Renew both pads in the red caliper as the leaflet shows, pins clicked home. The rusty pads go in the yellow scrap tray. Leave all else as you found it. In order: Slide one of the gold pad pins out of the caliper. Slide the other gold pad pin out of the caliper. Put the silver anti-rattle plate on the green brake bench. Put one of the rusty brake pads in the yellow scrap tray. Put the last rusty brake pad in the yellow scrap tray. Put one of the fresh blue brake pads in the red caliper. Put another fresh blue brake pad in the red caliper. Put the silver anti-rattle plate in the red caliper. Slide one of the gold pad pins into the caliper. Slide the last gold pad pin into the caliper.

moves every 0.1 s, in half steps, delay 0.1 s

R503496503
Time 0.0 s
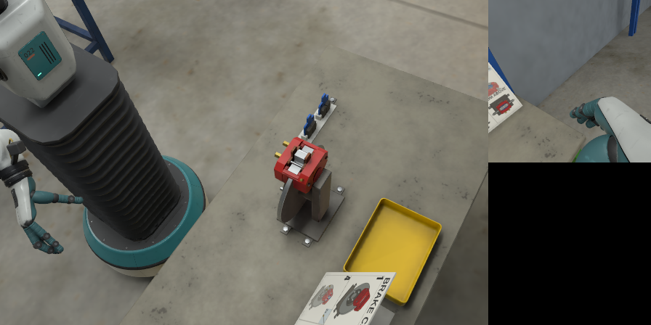C558 R375720351569571487477505403096t515488623i521606624m504606625r487607622l472604602e276707357

Rm500498500
Ri498500500m500481499r500489501l500498501
Ri496500500m500456485r500458494l502476507
Ri495500500m502446462r502437467l506446496
Rm502461457r503451448l507440468
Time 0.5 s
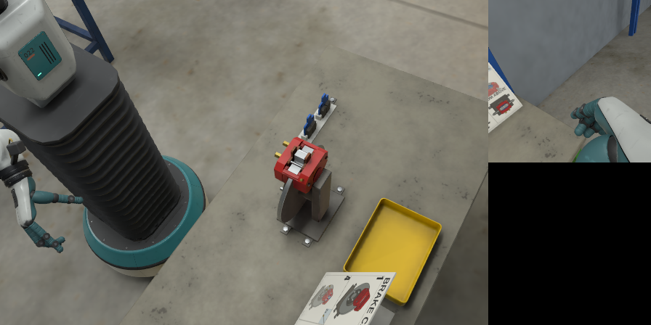C558 R375719351570571487477505403085t515488623i518605624m504571616r487575619l473588608e276707357

Ri498500500m502484470l505463455
Rl501490466
Rm500499494
Rm500500496r500500498l500502495
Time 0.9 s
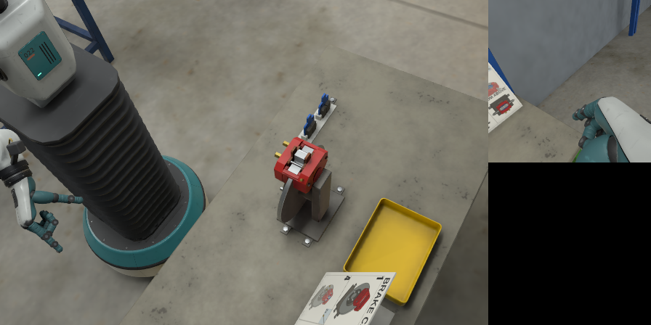C558 R375719351570571487477505403072t515488623i515605624m506544578r490539571l479538564e276707357

Rm500500497r500501496l501501497 B500501504
Rr500501496 B501505514
Rr500500498l500500499 B502509529
Rr500500499 B502514544
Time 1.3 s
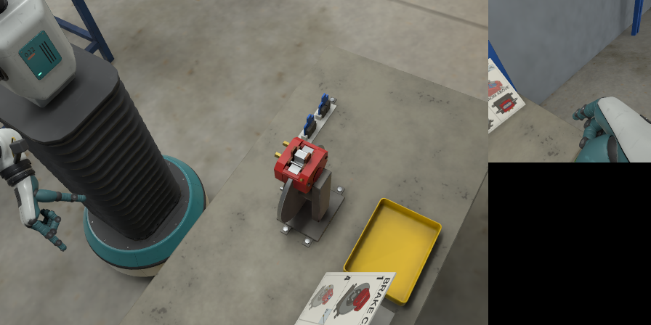C558 R378720353570571489480505402072t515488623i515606624m506544574r490540567l479539560e278707357

B502518556
B502522566
B503523573
B503525577
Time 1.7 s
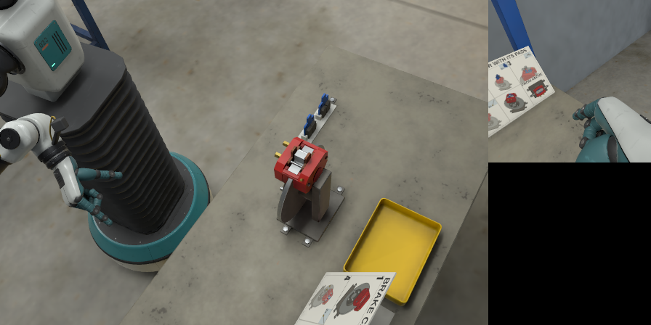C558 R402719369571571501497505400072t515488623i515606624m506544574r490540566l479539560e301708356

B503524576
R500498503 B502524573
B502522568
B502519559
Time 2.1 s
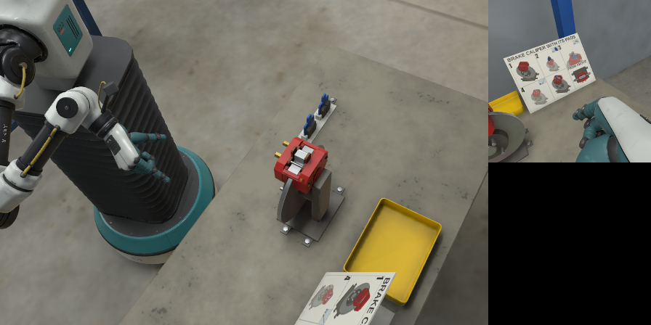C558 R429720394569571516518505402072t515488623i515606624m506544574r490540566l479539560e332707360

B502515548
B502510534
B501505518
hold
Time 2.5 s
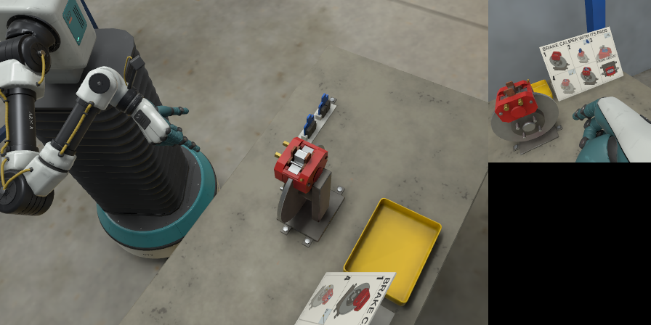C558 R441720412566571524530505405072t515488623i515606624m506544574r490540566l479539560e352707366

hold
hold
hold
hold
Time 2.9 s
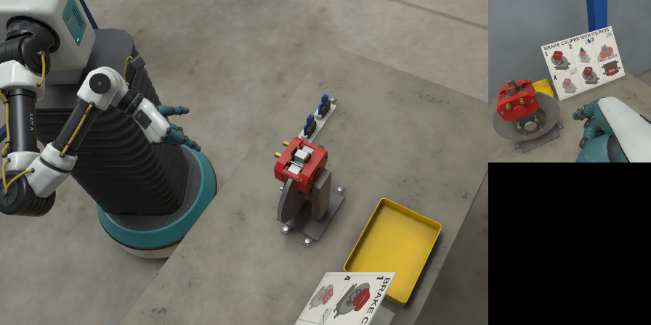C558 R441720411566571525530505405072t515488623i515606624m506544574r490540566l479539560e353707366

hold
hold
hold
R510496501504500498500t500505501i500495501
R523492499510498498500t500512502i500489502
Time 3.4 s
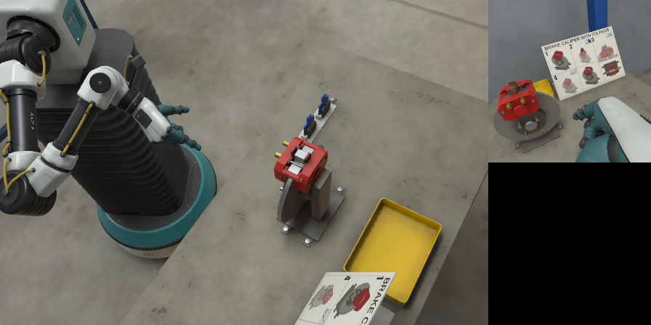C558 R441720411566571525530505405072t515488623i515606624m506544574r490540566l479539560e353707366

R539488496517496497500t500514501i500487501
R555486491524496495500t500511498i500487494
R566484488534496493500t500510492i500489489
R572482487539494490500t500512484i500488483
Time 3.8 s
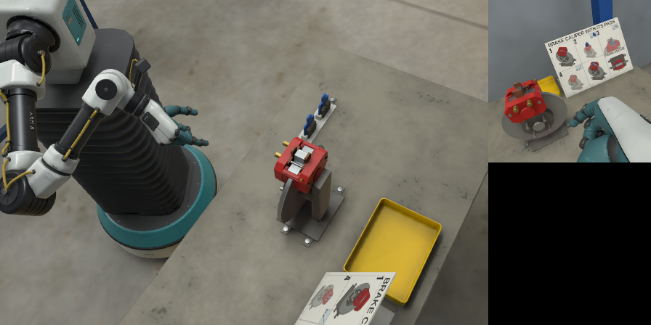C558 R447718410567567533532513406049t515503624i515589624m506544574r490540566l479539560e353707366

R569480488542494487500t501510485i501490488
R563480488542496487500t501511490i501490494
R558482488542496487500t501511496i501490499
R555482491542496484500t501510499i501495500
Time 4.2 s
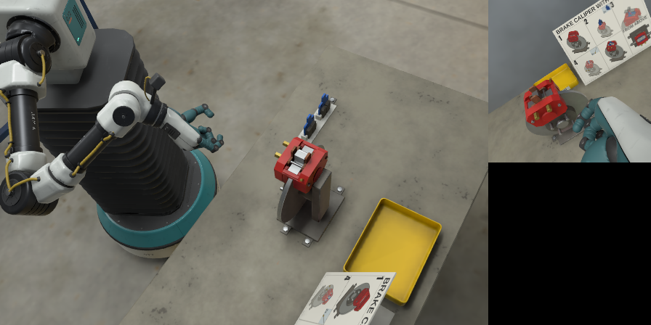C558 R461715408570551551537535414027t516517608i516574608m506544574r490540566l479539560e355708367

R552484488542498484500t501508499i501495500
R548486490542498484500t499497499i500498499
R545486487540500483500t500501498i501492497m500500497r500500498l500500498
R543488488540500480500t500500501i500498500m501500500r499500500l501500500
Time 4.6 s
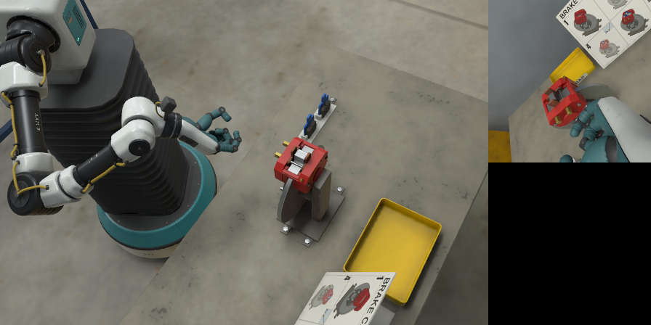C558 R471711406572528563543554427014t517526606i517567608m506544574r490540566l479539560e356713369

R541488486539502479500t501502501i500500501m500500501r500500501
R539490484539504479500t500502500i500499501r500500501l500500501
R536492485537506480500t500508497i501492497m500500498r500500497l500500498
R536494485539506479500t500501500i500501500m500500501r500500499l500499500
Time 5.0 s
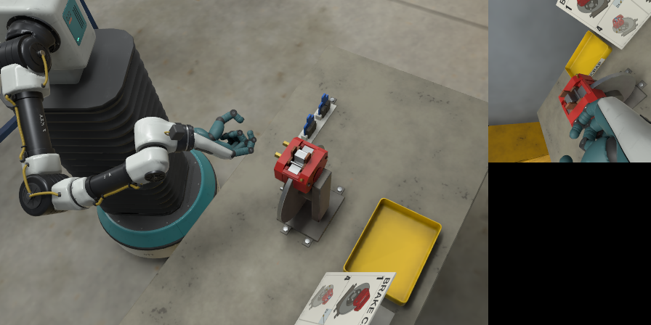C558 R479708403575501567550565443012t517527607i518565607m506544574r490540566l479539560e358720373

R533494485537508477500m500500501r500500501l500500501
R532494480537510477500l500500501
R529496481535512477500
R529496481535514477500
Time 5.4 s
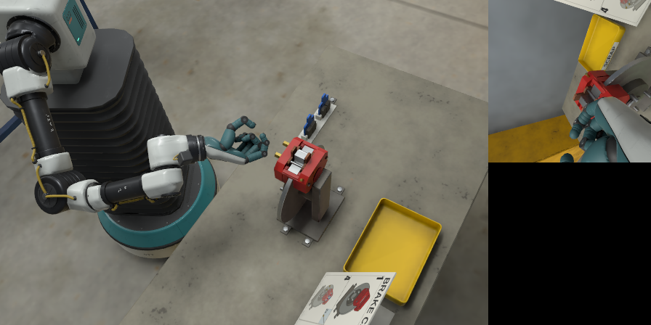C558 R486707399576474560557570457011t517529606i518565607m506543574r490540566l479539560e362729379

R529496483535516477500
R526494483533518476500
R525492485533518476500
R525492485532520478500
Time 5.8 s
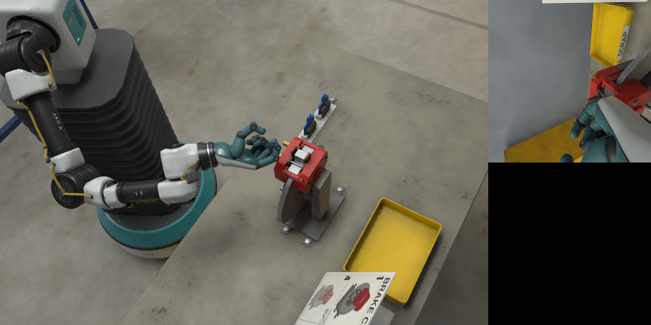C558 R492706394575451544564569467011t517528606i518566607m506543574r490540566l478539560e366737387

R525490485533522479500
R524488486533524479500
R522486491533524479500
R521486492530524482500
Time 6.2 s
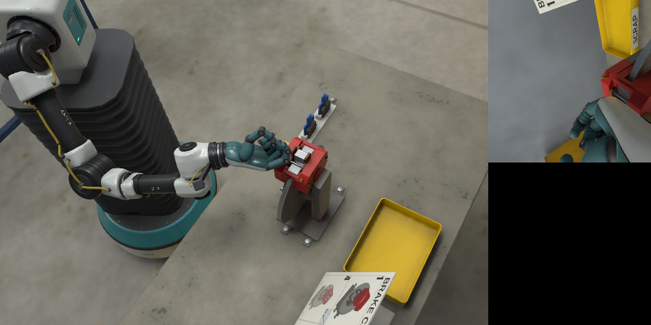C558 R497704390571433522570566473011t517528606i518566607m506543574r490540566l478539560e372744398

R517486497525518485500
R510486498518514489500
R506488500515512492500e526514543
R506490500514510494500e524512550
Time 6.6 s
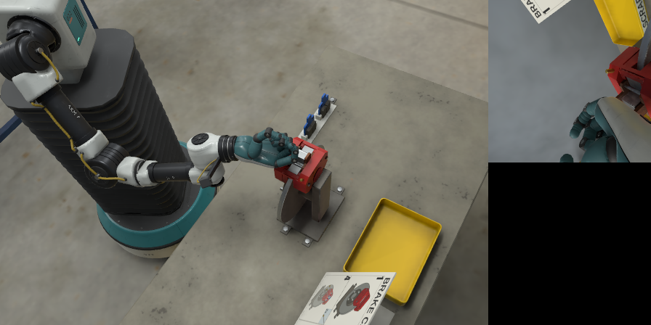C558 R500702387565424501573563475011t517528606i518566607m506543574r490540566l478539560e378747407

R509490503517512494500e527510553
R512486505524516492500e534504548
R514484505531522490500e540498551
R516482506536522490500
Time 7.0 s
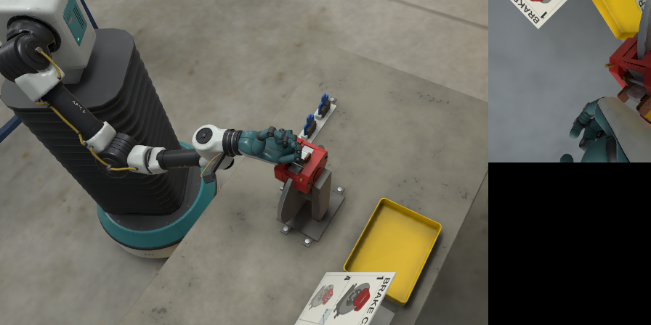C558 R502701386562422487574563476011t517528606i518566607m506543574r490540566l478539560e384749416

R514482508538522492500
R513486509539520493500
R512488511539520496500
R512490514541518497500
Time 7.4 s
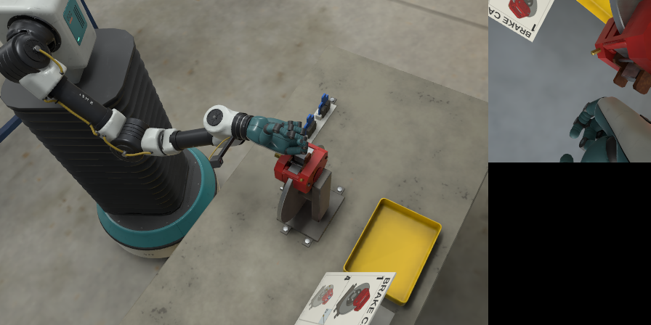C558 R505698386553425460575564480011t517528606i518566607m506543574r490540566l478539560e392747428

R509490517541518500500
R509494519541516500500
R508498521543514501500
R506502520544510503500
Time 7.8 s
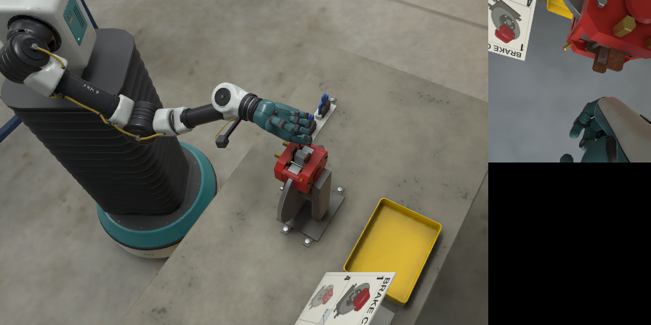C558 R507698388547439436573567489011t517528606i518566607m506543574r490540566l478539560e400742438

R505506521543510504500
R502510521541508506500
R502512524543508507500
R501516523544506508500
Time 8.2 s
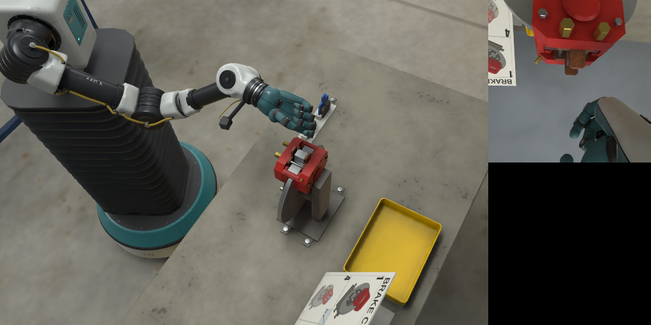C558 R509701391543461419571570504011t517528606i518566607m506543574r490540566l478539560e406737445

R499518524544506508500
R498524523543506510500
R497520521539506508500
R498512514
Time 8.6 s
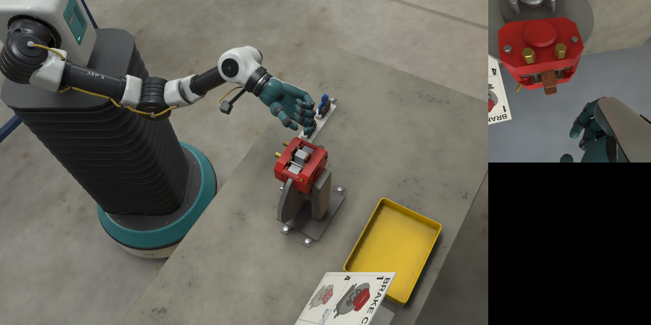C558 R509706394541488409568570521011t517528606i518566607m506543574r490540566l478539560e410732449

R497502509510502501500
hold
hold
hold
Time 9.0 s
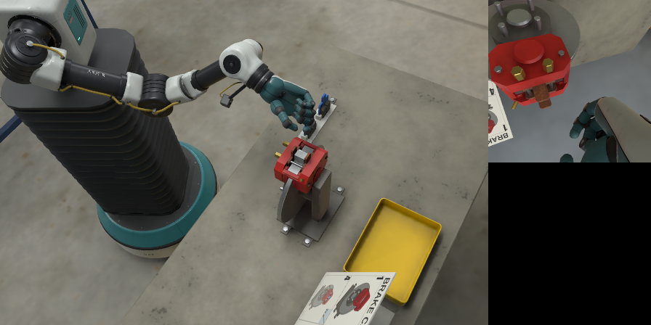C558 R509709396539499408567569528011t517528606i518566607m506543574r490540566l478539560e412730449

hold
R497494503
R496492504
hold
R497494503
hold
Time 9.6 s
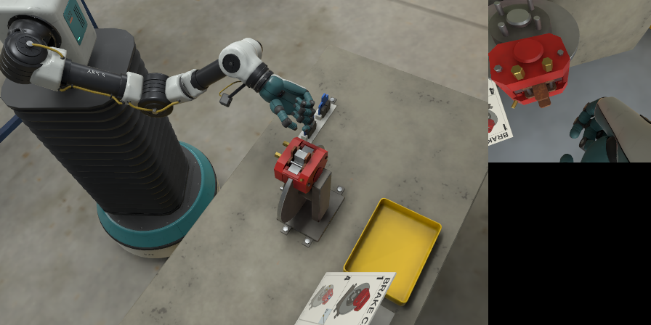C558 R508708396539499408567569528011t517528606i518566607m506543574r490540566l478539560e412730450

hold
R495508512514500505500
R494520521530502509500
R491526530540504513500
R488526530542504514500
R486526530542504517500
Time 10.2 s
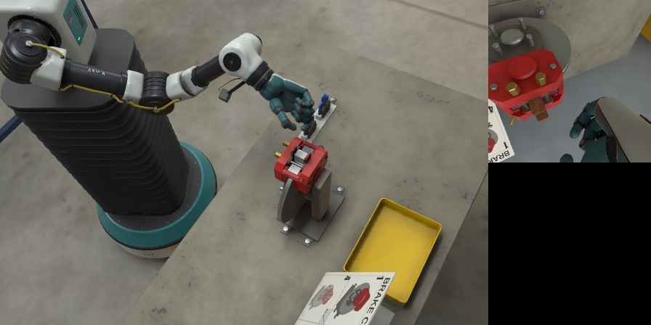C558 R508712399538515409564567537011t517528606i518566607m506543574r490540566l478539560e413728450

R483526530542504517500
R481524529540504518500
R478522529540502518500
R476518529540502521500
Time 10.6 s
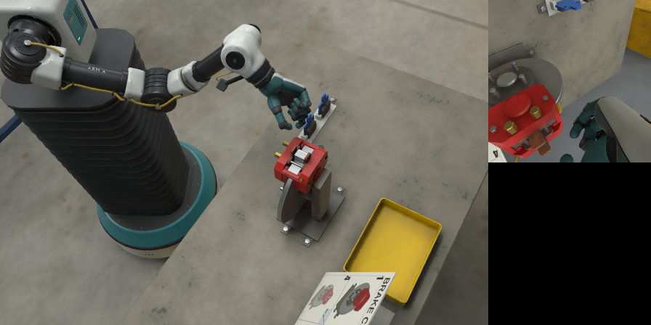C558 R505719405532542415558562553011t517528606i518566607m506543574r490540566l478539560e416724449

R474518528538502521500
R481510518525502515500
hold
hold
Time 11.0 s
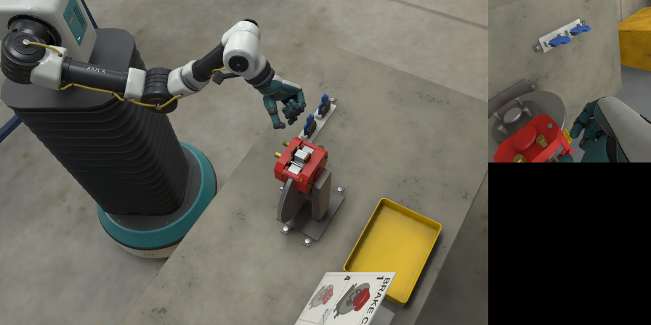C558 R500724410525564428551555566011t517528606i518566607m506543574r490540566l478539560e417721446

hold
R489502506510502507500
R481506512519502512500
R481508509519502512500
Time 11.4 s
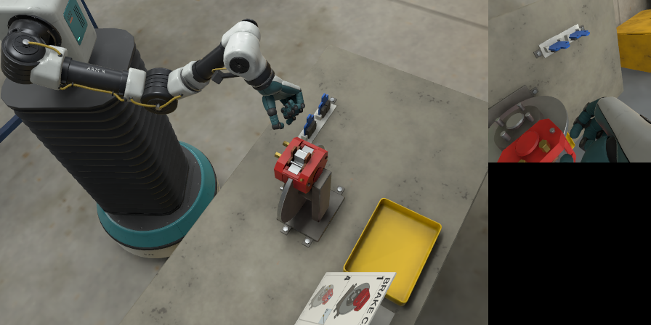C558 R499725410522568431550553568011t517528606i518566607m506543574r490540566l478539560e418721445

R485506505513502509500
hold
R496498502
hold
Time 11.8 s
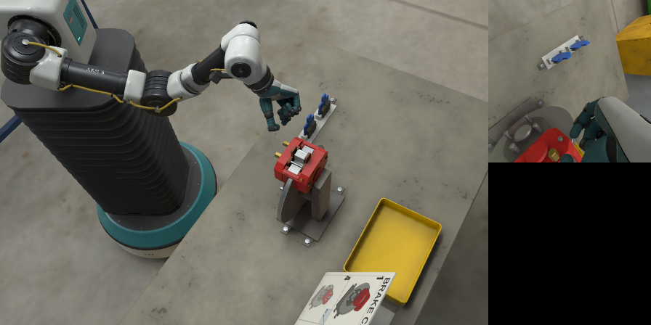C558 R497727411518575436548550572011t517528606i518566607m506543574r490540566l478539560e418720442

hold
R501504496
R502510489
R506518481
R508520477
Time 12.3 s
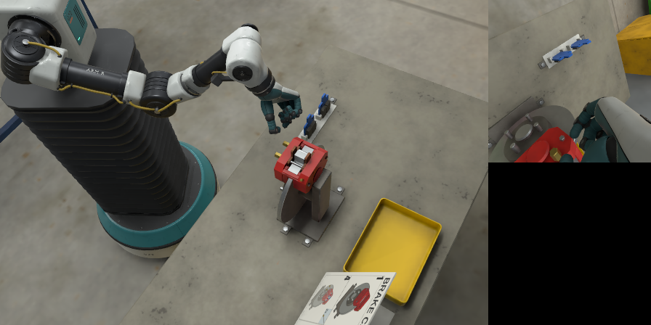C558 R497728410517575436548550572011t517528606i518566607m506543574r490540566l478539560e418720442

R508522477501498501500
R508522477
R506520481
R504516484
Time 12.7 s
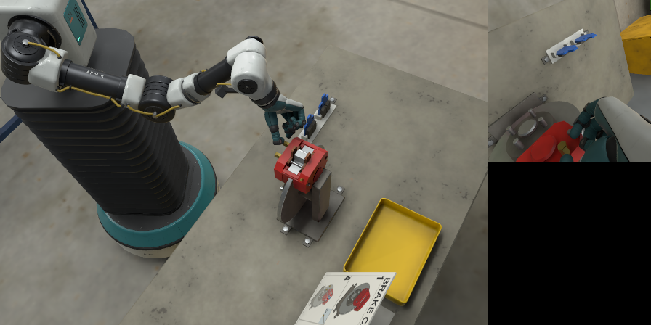C558 R499733405517575437547550572011t517528606i518566607m506543574r490540566l478539560e418720438

R500508492
hold
hold
Rt500505500i500495500
hold
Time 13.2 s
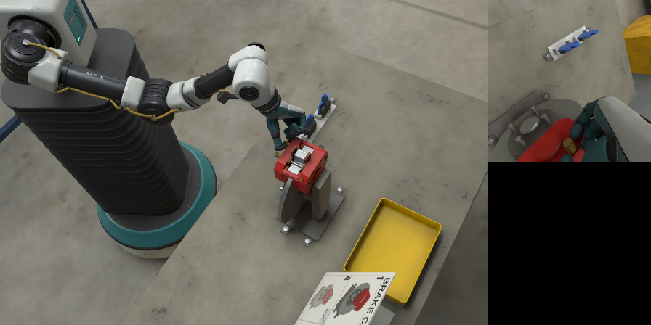C558 R500735403517575437547550572011t517528606i518566607m506543574r490540566l478539560e417721436

Ri500495500
Rt500502500i500495500
Ri500495500
Rt500502500i500495500
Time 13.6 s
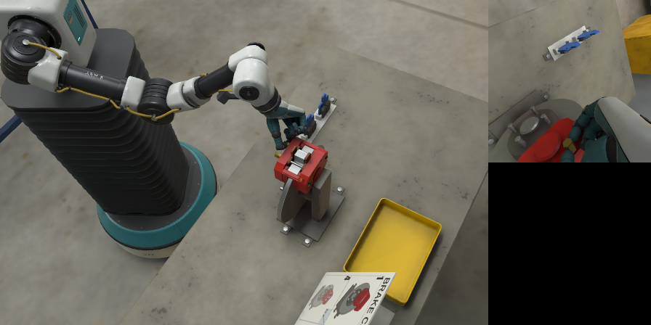C558 R500735403517575437547550572003t517533607i518560608m506543574r490540566l478539560e417721436

Rt501501499i501497499
Rt501508495i502492494m500500497r500500497l500500498
Rt502515491i503486490l501500497
Rt502516490i503484489m500500497r500500497
Rt502518490i503483489m500500497r500500497l501501497
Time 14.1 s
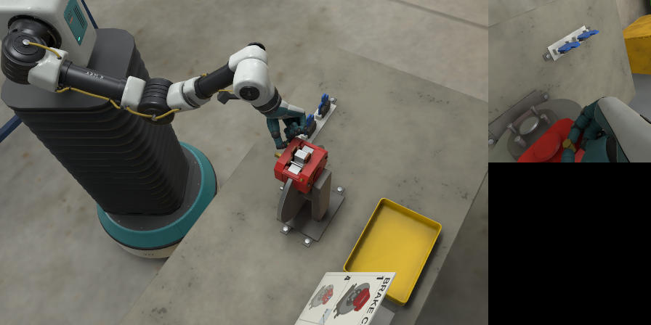C558 R500736403517575437547550573001t518534606i519557608m506544572r490540564l479539558e417721436

Ri503482489m500500497r500500497
Rm500500497r500500497l501501498
Rm500500497r500500497l500500498
hold
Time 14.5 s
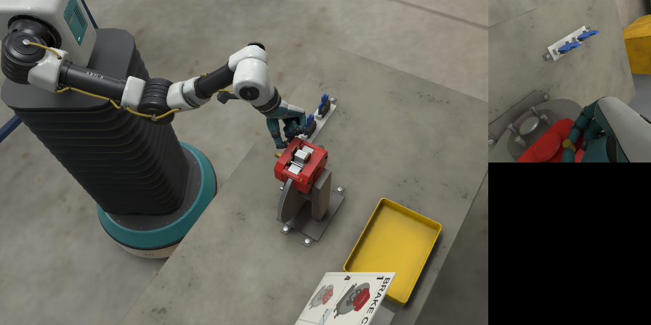C558 R500735403518575437547550573001t517535606i519557608m506544568r490540561l479540555e417721436

Rm500500497r500501497l500500498
hold
R497496503
R496496504i504482487m500501498r499501499l500501499
R493496505
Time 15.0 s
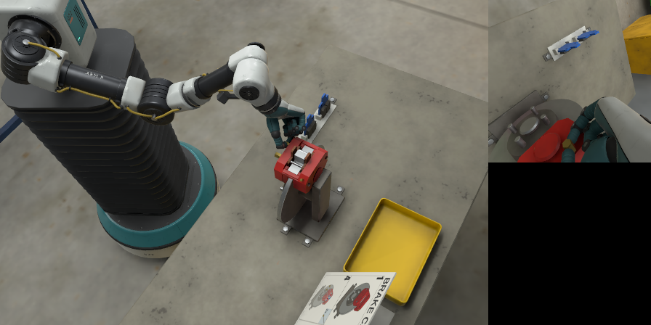C558 R500735403517575437547550573001t517535606i519557609m506544565r490541557l479540552e417721436

hold
R492496506r500502499l500501499
R489496509
R482496513
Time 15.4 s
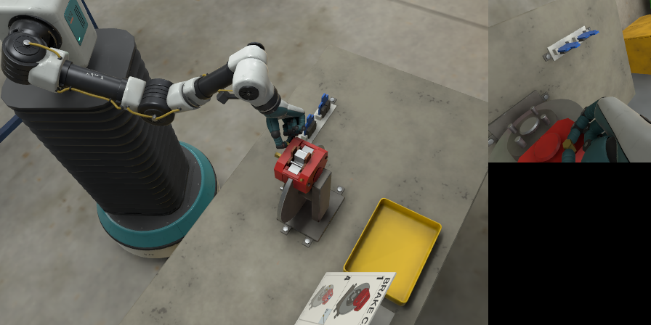C558 R500735403518575437548550572001t517535606i518557609m506545563r490542556l478541551e417721437

R474496519
R463496525
R459496530
R456496530
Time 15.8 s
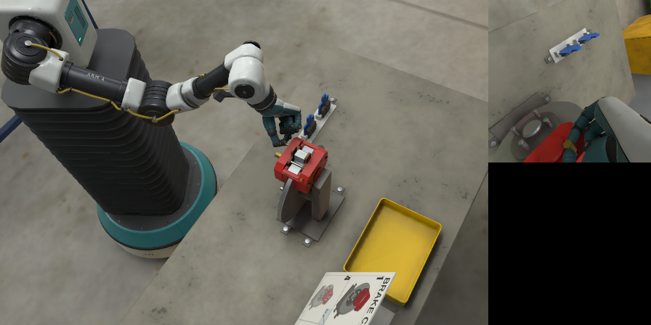C558 R497735405518575436548550572001t516535606i518557609m506545563r490543556l478542551e415724438

R457496531
R457496531
R459498530
R466500525500500500500
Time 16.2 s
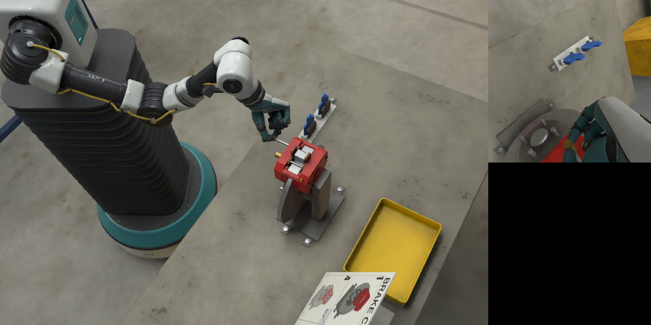C558 R490735409517575436548550572001t516535606i518557609m506545563r490543556l478542551e412729441

R478502515t502509495i502490494
R492502506t499500500i500500501
Rt500498500i500502500
Rt500496501i500504500
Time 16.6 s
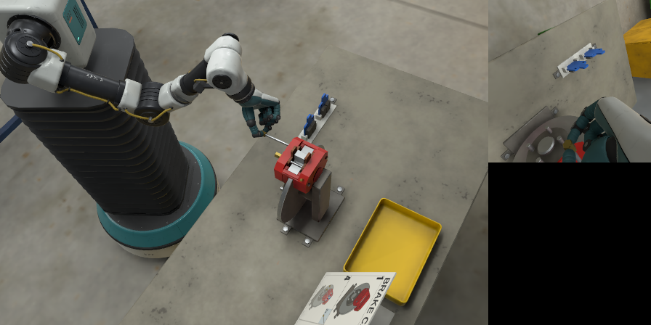C558 R485736413518575436548550572001t516535606i518557609m506545563r490543556l478542551e410733444

Rt500493500i499509498m500499503r500499502l500499501
Rt501493501m500500506r500497503l501497503
Rt501498499i499504499m500500506r500499505l500499504
Rm500500506r500499504l500499503
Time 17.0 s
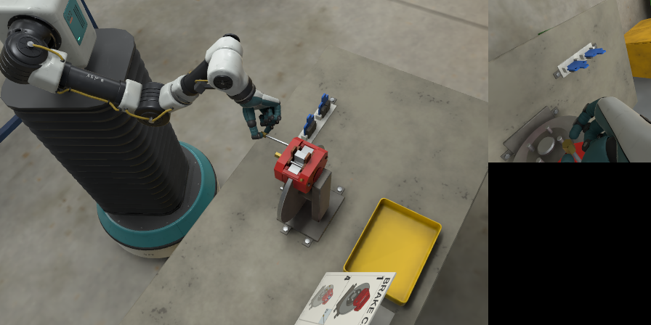C558 R485736413517575437548550572012t516528607i517566608m506544566r490542558l478540552e410733444

Ri500499500m500499505l501499505
Rr500500502
Rm500500502r500500502l501500504
R497496503r500500502l500500502
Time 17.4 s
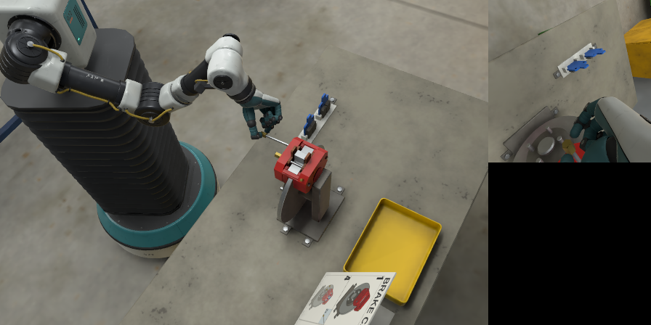C558 R485736413517575437548550572011t517528606i517566608m506543573r490541562l479539558e410733444

Rr500500502
Rm500500501r500500502
R496490510
R494482516r500500501
R492470523501500499500
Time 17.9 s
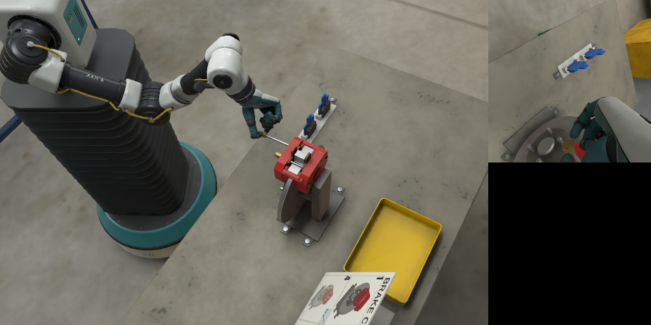C558 R485735413517575437548550572011t517529606i517566608m506543574r490541565l479539560e410733444

R492466523504500496500
R496470516511500488500
R499476501518500484500
R500482492526500478500
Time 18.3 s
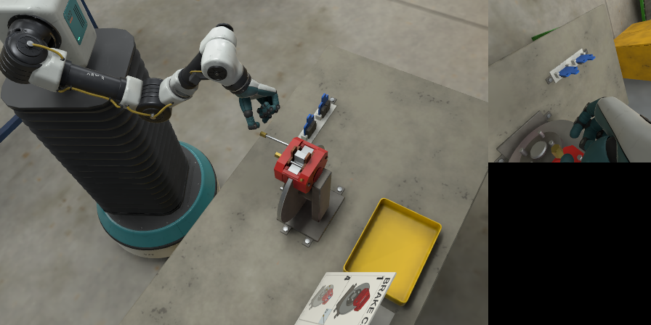C558 R485730417521577440550544575011t517529606i517566608m506543574r490541565l479539560e411731446

R499482486529498475500
R498482485529496472500
R496480480530496471500
R495484476532498472500
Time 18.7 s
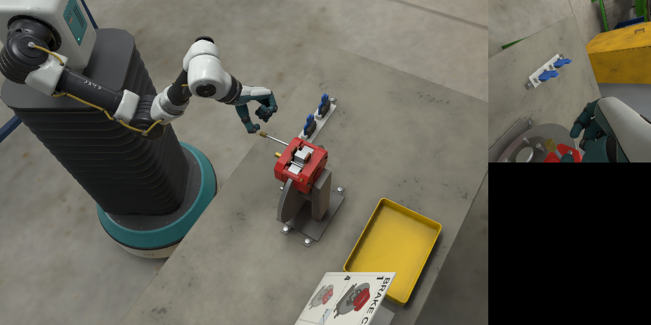C558 R485728414535582455554522581011t517529606i517566608m506543574r490541565l479539560e407735435

R495488473533498473500
R497492468535498477500
R501496463536498479500
R507500457537498480500
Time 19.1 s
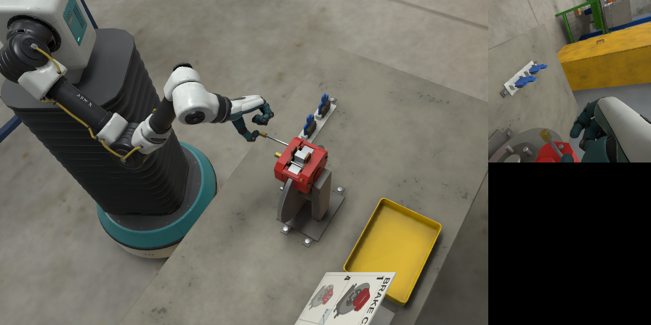C558 R485726409549583473555495584011t517529606i517566608m506543574r490541565l479539560e396739416

R510504454539498482500
R511506453538498483500
R511506456538498483500
R510508460533500485500
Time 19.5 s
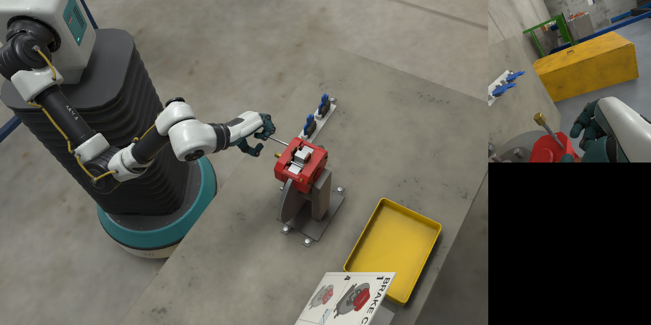C558 R488727401558581494552469580011t517529606i517566608m506543574r490541565l479539560e384736397

R509508467529500486500
R508510480518500489500
R510510490511502494500
R506506497506502497500
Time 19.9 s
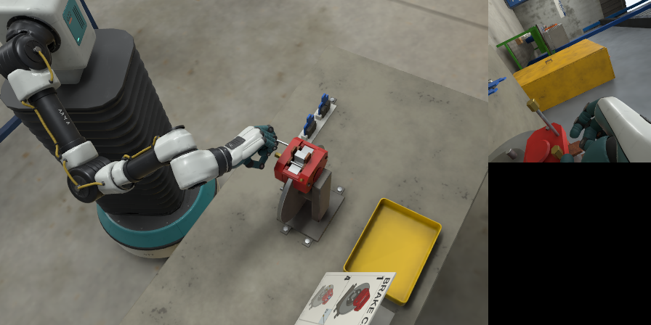C558 R490729396565576508548452573011t517529606i517566608m506543574r490541565l479539560e377733388

hold
hold
R497496503
hold
R502500504
